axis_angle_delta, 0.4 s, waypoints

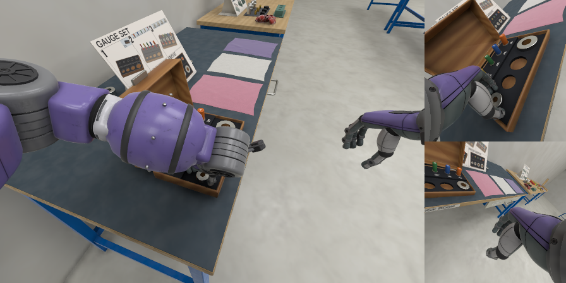R 456 -325 964, 0 0 -100, 99 17 0, 41, tips 15 19 125, 21 75 125, 4 74 126, -12 75 122. L 477 24 855, 0 0 -100, -82 -57 0, 47, tips 15 -16 124, 21 -78 125, 4 -77 125, -12 -78 122. Base. Head 0 46. Camera 175 0 1288, 70 0 -72, 0 -100 0

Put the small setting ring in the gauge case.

right position: 0.0 0.0 0.0; gripper: 4.1; thumb: 0.0 0.0 0.0; middle: 0.0 0.0 0.0
left position: 0.0 0.0 0.8; gripper: 4.7; thumb: 0.0 0.0 0.0; index: -0.1 0.1 0.0; middle: 0.0 -0.1 0.0; ring: 0.0 0.0 0.0
base: 0.0 0.0 0.0
head: 0.0 -0.1
